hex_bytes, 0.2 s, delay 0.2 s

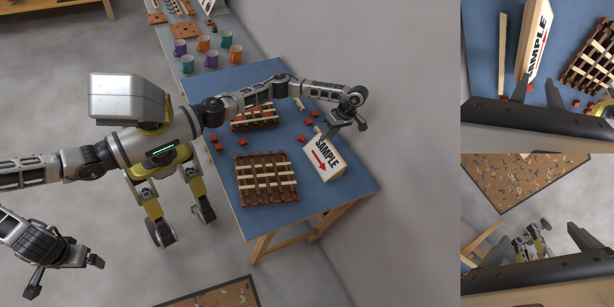R -392 792 156, 0 100 0, -100 0 -1, 110. L 424 840 665, -19 98 -9, -90 -21 -38, 32. Base. Camera 983, 3 83 56, 100 -3 0

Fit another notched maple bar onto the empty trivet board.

8008008008008008000007D37AF7ED800800800B59800800800
